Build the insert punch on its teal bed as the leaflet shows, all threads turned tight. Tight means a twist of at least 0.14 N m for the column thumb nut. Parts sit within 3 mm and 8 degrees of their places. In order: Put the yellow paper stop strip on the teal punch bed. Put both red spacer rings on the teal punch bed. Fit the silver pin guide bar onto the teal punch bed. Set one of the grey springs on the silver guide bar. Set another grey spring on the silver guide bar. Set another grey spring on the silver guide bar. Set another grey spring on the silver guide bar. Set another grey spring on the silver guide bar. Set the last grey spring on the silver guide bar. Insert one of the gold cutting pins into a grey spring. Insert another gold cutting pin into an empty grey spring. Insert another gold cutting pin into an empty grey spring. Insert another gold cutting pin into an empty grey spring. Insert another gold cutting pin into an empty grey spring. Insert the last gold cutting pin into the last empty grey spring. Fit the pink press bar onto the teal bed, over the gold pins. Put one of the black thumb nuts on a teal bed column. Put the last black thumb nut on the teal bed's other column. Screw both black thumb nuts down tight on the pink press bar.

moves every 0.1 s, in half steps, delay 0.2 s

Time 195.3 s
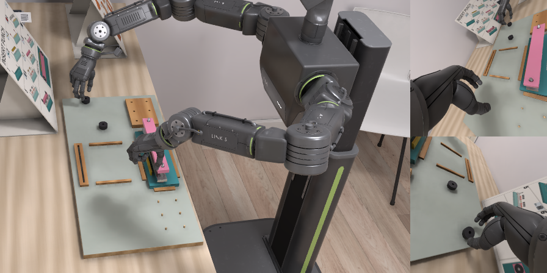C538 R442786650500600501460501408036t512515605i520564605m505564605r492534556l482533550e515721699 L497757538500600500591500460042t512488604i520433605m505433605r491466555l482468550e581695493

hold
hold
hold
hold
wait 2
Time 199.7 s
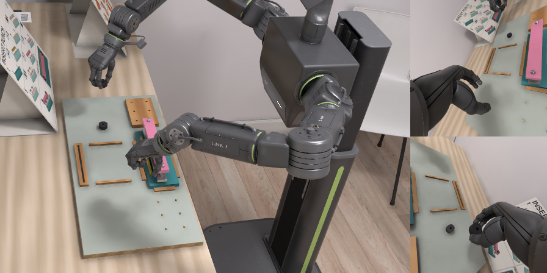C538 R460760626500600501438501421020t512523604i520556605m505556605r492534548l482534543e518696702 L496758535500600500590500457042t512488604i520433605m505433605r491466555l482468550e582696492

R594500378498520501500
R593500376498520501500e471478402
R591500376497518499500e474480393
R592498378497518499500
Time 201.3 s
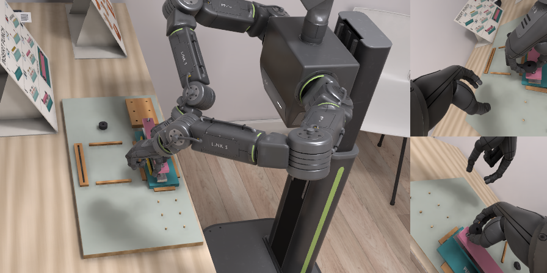C538 R507771563500600500413500450020t512523604i520556605m505556605r491535547l482535543e512695642 L496758535500600500590500457042t512488604i520433605m505433605r491466555l482468550e582696492

hold
hold
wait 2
R502498506
hold
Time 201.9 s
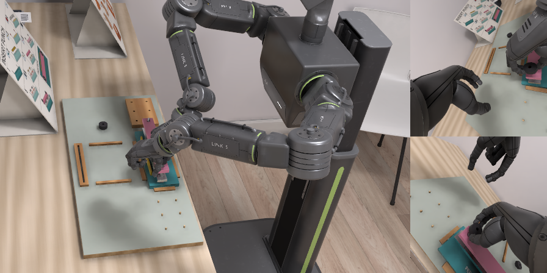C538 R508772563500600501413500451020t512523604i520556605m505556605r491535547l482535543e512696641 L496758535500600500590500457042t512488604i520433605m505433605r491466555l482468550e582696492

hold
hold
R501498502
hold
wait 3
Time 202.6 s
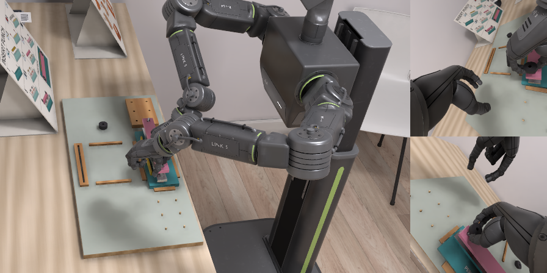C538 R507772563500600501413500451020t512523604i520556605m505556605r491535547l482535543e511696641 L496758535500600500590500457042t512488604i520433605m505433605r491466555l482468550e582696492

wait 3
R503500503
R504500505
R506500504
R506500504
R506502504
R503504503
R501506504
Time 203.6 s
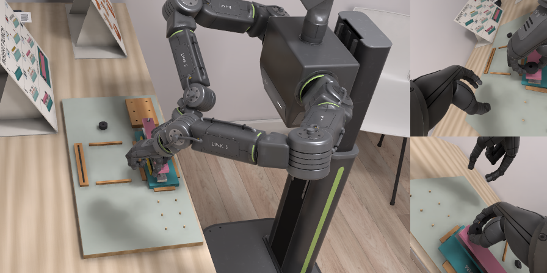C538 R508772563500600500413500451020t512523604i520556605m505556605r491535547l482535543e511696642 L496758535500600500590500457042t512488604i520433605m505433605r491466555l482468550e582696492

R501508502
R501508502
R503508501
R503506503
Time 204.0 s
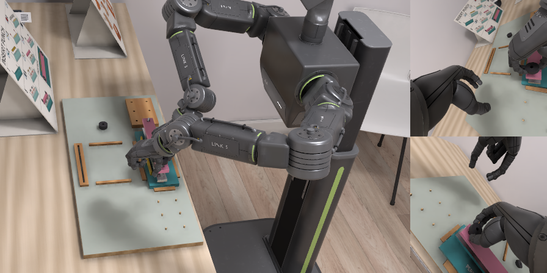C538 R508773563500600501413500451020t512523604i520556605m505556605r491535547l482535543e511696641 L496758535500600500590500457042t512488604i520433605m505433605r491466555l482468550e582696492

hold
hold
hold
hold
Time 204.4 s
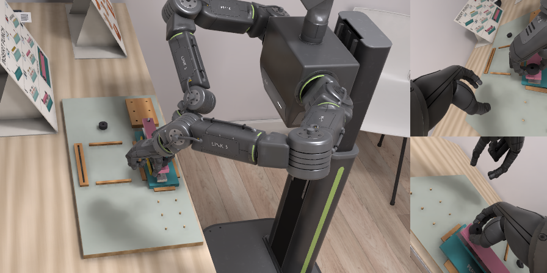C538 R508775563500600501413500451020t512523604i520556605m505556605r491535547l482535543e511697641 L496758535500600500590500457042t512488604i520433605m505433605r491466555l482468550e582696492

hold
R503500501
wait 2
Rt501509498i500495499m500496499
Rt501500500i500500501m500499500
Rt500499500i500501500m500501500
Rt500498500i499502500m500502500
Rt500498500i500502500m500502500
Rt500498500i500503500m500503500
Rt500494500i500506500m500506500r500499503l500500502
Rm500505500l500499503
Rt501496500r501498504l500498505
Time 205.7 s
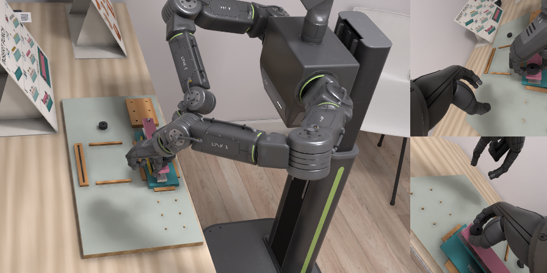C538 R508775563500600501413500451026t512520604i520559606m505559605r491535547l482535543e511697641 L496758535500600500590500457042t512488604i520433605m505433605r491466555l482468550e582696492

Rr500500505
Rr500500504l500500503
Rl501500501
R503490501r500500502l501500501
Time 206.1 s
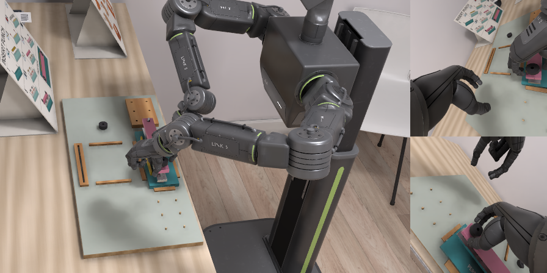C538 R508775563500600501413500451036t513515604i520564606m505564605r492533552l482533547e511697641 L496758535500600500590500457042t512488604i520433605m505433605r491466555l482468550e582696492

R503474501l501500501
R501450504500496500500e504468513
R498426507500488500500l500500501e505454528
R487408519500480500500e505444551
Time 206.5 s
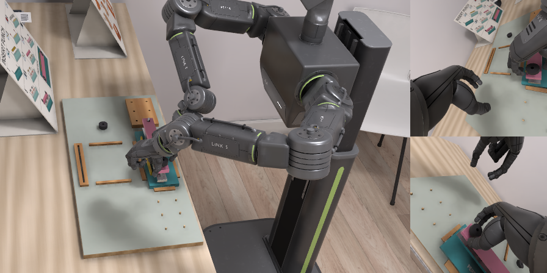C538 R508774563500600500413500451036t513515604i520564606m505564605r492534555l482533549e511697641 L496758535500600500590500457042t512488604i520433605m505433605r491466555l482468550e582696492

R470402537500470500500e501444580
R450416563500466500500e498458606
R430444587498464501500e494480627
R419472603498466501500e496502632
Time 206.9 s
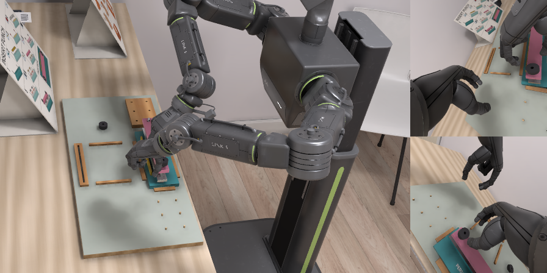C538 R507761565500600501418500443036t513515604i520564606m505564605r492534555l482533550e512689648 L496758535500600500590500457042t512488604i520433605m505433605r491466555l482468550e582696492

R410490610500468500500e500514631
R409496613500468500500e505520623
R409498613500468500500e511524614
R409498613500468500500
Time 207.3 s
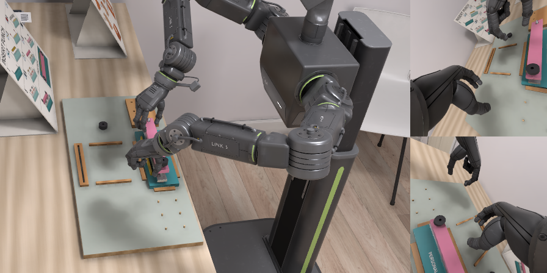C538 R494755579500600500430500429036t513515604i520564606m505564605r492534555l482533550e511687668 L496758535500600500590500457042t512488604i520433605m505433605r491466555l482468550e582696492

R407500613500468500500
R407498613500468500500
R407498613501468502500
R415516605501468502500
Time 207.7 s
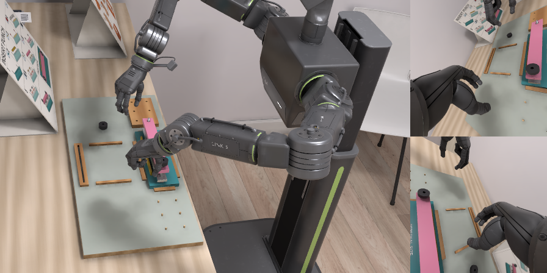C538 R480754596501600500443500418036t513515604i520564606m505564605r492534555l482533550e513691686 L496758535500600500590500457042t512488604i520433605m505433605r491466555l482468550e582696492

R427548590501468502500
R445584569501466502500e494574513
R465612548501462502500e489584497
R480626528499460503500e486584484
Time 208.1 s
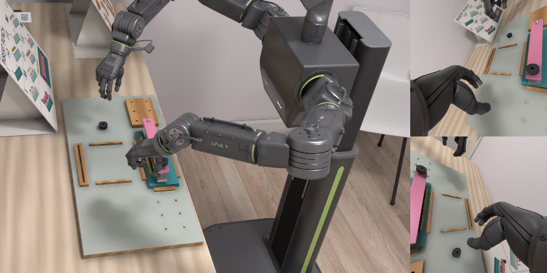C538 R466757613501600500458500409036t513515604i520564606m505564605r492534555l482533550e514700696 L496757535500600500590500457042t512488604i520433605m505433605r491466555l482468550e582696492

R490630514499462503500
R496612508501470502500
R501584504501480502500
R503552501
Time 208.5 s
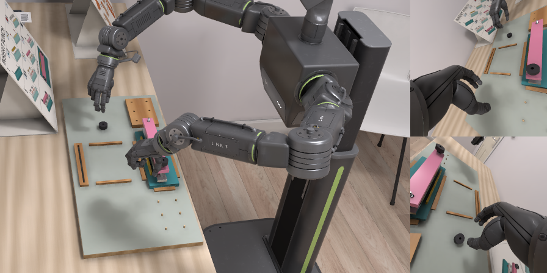C538 R460775619500600500477500403036t513515604i520564606m505564605r492534555l482533550e512713695 L496758535500600500590500457042t512488604i520433605m505433605r491466555l482468550e582696492

hold
hold
R503500501500500500500
hold
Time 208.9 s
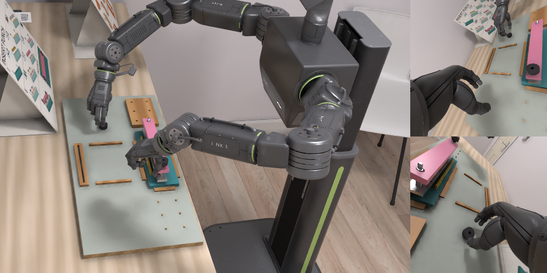C538 R460786619500600500486500401036t513515604i520564606m505564605r492534555l482533550e512720692 L496758535500600500590500457042t512488604i520433605m505433605r491466555l482468550e582696492

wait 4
R502498499
hold
hold
R502514499
R503528501
R503536501
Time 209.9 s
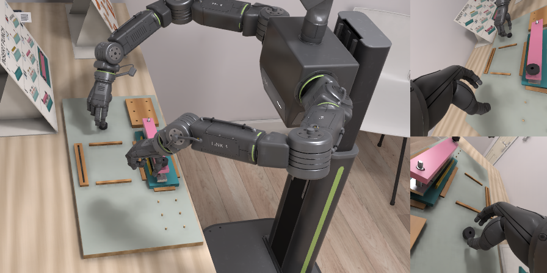C538 R460787619500600500486500401036t513515604i520564606m505564605r492534555l482533550e512721692 L496758535500600500590500457042t512488604i520433605m505433605r491466555l482468550e582696492

R503532501
R503522501
hold
hold
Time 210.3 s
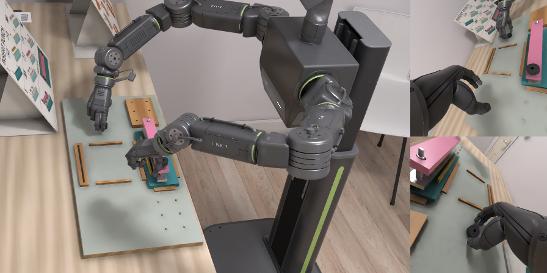C538 R460792619500600500486500401036t513515604i520564606m505564605r492534555l482533550e512723691 L496758535500600500590500457042t512488604i520433605m505433605r491466555l482468550e582696492

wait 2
Rt500505500i500494500m500495500
hold
Ri500494500m500495500
Rt500504500i500493500m500495500
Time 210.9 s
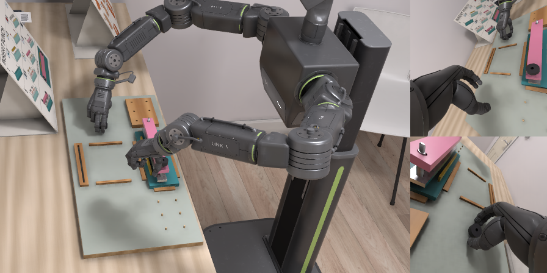C538 R460793619500600500486500401036t513515604i520564606m505564605r492534555l482533550e512724691 L496758535500600500590500457042t512488604i520433605m505433605r491466555l482468550e582696492

Rt500504500i500494500m500495500
Rt500504500i500493500m500495500
Rt500499500i500499499m500495500
Rt500504499i499496498m500499499
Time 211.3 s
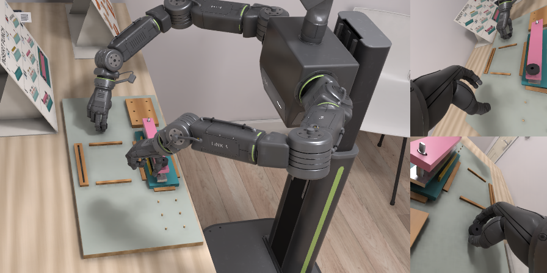C538 R460793619500600500486500401024t513520605i520556606m505557605r492534555l482533550e512724691 L496758535500600500590500457042t512488604i520433605m505433605r491466555l482468550e582696492

Rt501512497i499493498m500497498r500500499l500500499
Rt502519495i499491498m500495497r500500497l500500498
R502484499500498500500m500494498l501500498
R502460499500494500500i498490497m499493498l501500498e497478499
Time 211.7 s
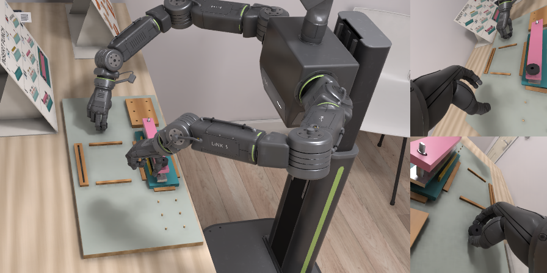C538 R460793619500600500486500401022t512520605i520554605m505554605r492534555l482533550e512724691 L496758535500600500590500457042t512488604i520433605m505433605r491466555l482468550e582696492

R506424500500486500500r500500498l501501498e497464503
R513392500500476500500t501513497i498491497m500495498r500500498e498452507
R526370496500468500500m500495498r500500498l500500498e501446510
R544362492500460500500t502515496i498490497r500500498l500500498e503446509
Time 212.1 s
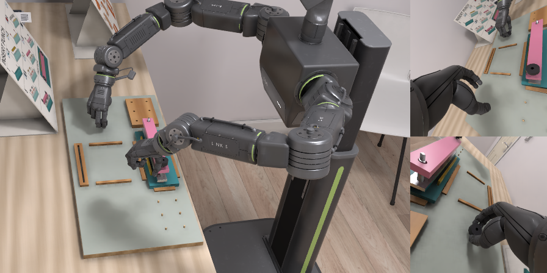C538 R460788619500600500489500401020t513521604i520554606m505554605r492534552l483533547e511722691 L496758535500600500590500457042t512488604i520433605m505433605r491466555l482468550e582696492

R568374488500458500500t502517495i498490497m500494498r500500498e508446516
R598400484500460500500t502519494i498489496m500493497r500500498l500500498
R621436478499460498500r500501498l500501498
R640474476499460498500
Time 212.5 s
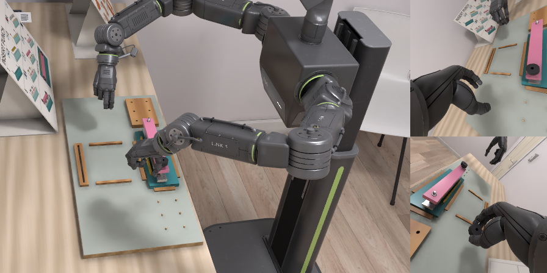C538 R464770618499600500505500400020t512521604i520554606m505554605r492534550l482534545e512713694 L496758535500600500590500457042t512488604i520433605m505433605r491466555l482468550e582697492

R633512476499462498500e507502515
R616550480501464497500
R583566485501470497500t502518495r500501499
R550564492499480498500
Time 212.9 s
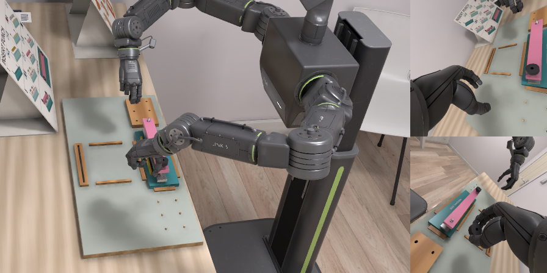C538 R485761614499600500528500404020t512522604i520554606m505554605r492535548l482535543e515710699 L496757535500600500590500457042t512488604i520433605m505433605r491466555l482468550e583697492

R525544498t502516496i499490497m500494498
R511524501t502513497i499491498m500496499r499501499
R507510502500498500500
hold
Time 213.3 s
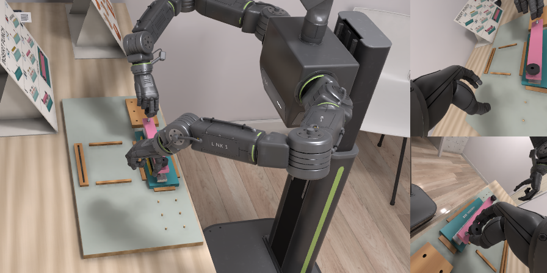C538 R495771613500600500540500409020t512521604i520554606m505554605r492535547l482535543e514713699 L496758535500600500590500457042t512488604i520433605m505433605r491466555l482468550e582696492

R502500499
hold
hold
hold
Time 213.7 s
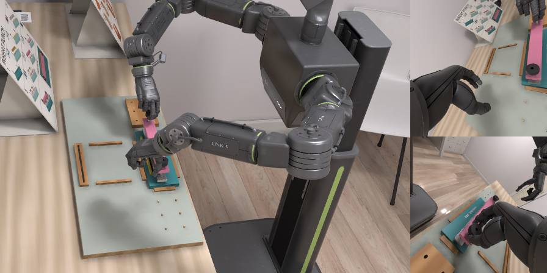C538 R496772613500600500541500409021t513521604i521554606m505554605r491536547l482535543e514714699 L496758535500600500590500457042t512488604i520433605m505433605r491466555l482468550e582696492

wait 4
R501500502
R499500504
R499502504
R499504504
R501508502
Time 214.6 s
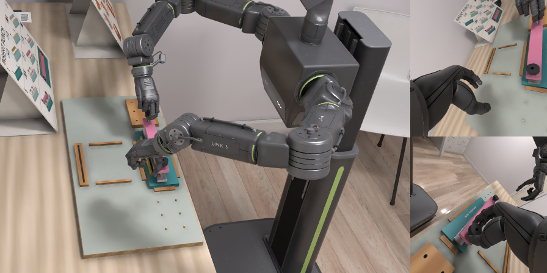C538 R495772613500600500541500409021t513521604i521554606m505554605r491536547l482535543e514714698 L496758535500600500590500457042t512488604i520433605m505433605r491466555l482468550e582696492

R503508501
R502510499
R503508501
hold
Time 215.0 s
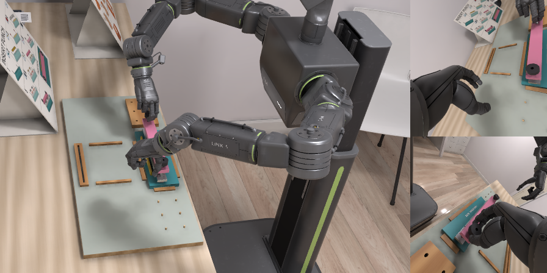C538 R495773613500600500541500409021t513521604i521554606m505554605r491536547l482535543e514715699 L496758535500600500590500457042t512488604i520433605m505433605r491466555l482468550e582696492

hold
hold
Rm500495498
hold
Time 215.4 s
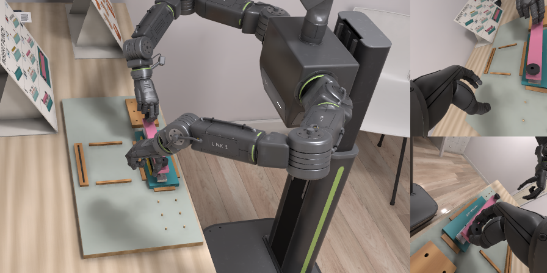C538 R495774613500600500541500409021t513521604i521554606m506554605r491536547l482535543e514715698 L496758535500600500590500457042t512488604i520433605m505433605r491466555l482468550e582696492

hold
L510504518500488500500t500498500i500501500m500501500e496500501
L517510537500474500500t501491499i500504500m500504499r500500499l501499499e491502503
L525516555500462500500t500497500i500501500m500501500r500500501l501500500e482500508
L529520566501454502500t501490499i500505500m500505499r500500499l501500499
L531520572501450502500t500502500i501500500m500500501r500500501l500500501
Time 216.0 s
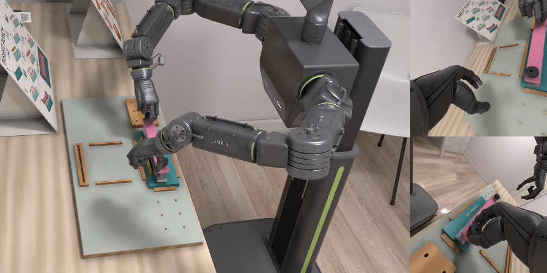C538 R495774613500600500541500409021t513521604i521554606m506554605r491536547l482535543e514715698 L498759538501600500593499464036t513484604i520435605m505436605r491466555l482467550e582696492

L531520574501448502500
L529520575501448502500i500498500m500498500
L529520575501448502500
L531520574503448501500
